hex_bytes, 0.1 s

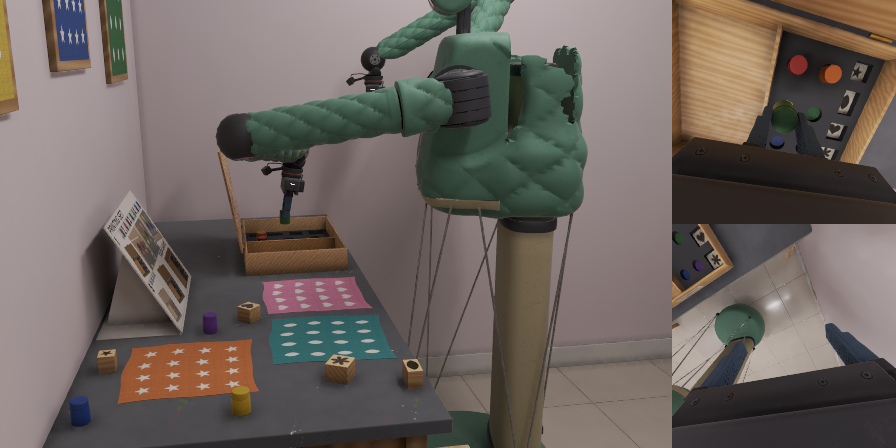R 132 242 2515, 0 100 0, 9 0 100, 110. L -168 506 2153, -17 98 -4, -16 1 99, 32. Base. Camera 635, 0 24 97, 100 1 0

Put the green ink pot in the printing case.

8008008008008008000007CC8F3844800800800C72800800800
